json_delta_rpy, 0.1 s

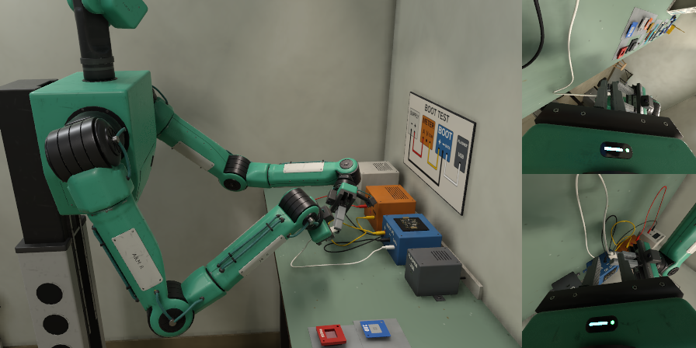R 607 -31 958, 46 63 -62, -29 77 57, 33. L 645 9 943, -33 -82 -46, 18 -54 82, 7. Base. Camera 364 -1129 1530, 6 94 -34, 100 -7 -2

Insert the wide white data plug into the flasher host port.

{"right": {"position": {"x": 2.2, "y": 5.9, "z": -0.7}, "rotation": {"roll": -0.4, "pitch": 1.1, "yaw": -0.5}}, "left": {"grip": 0.00}}
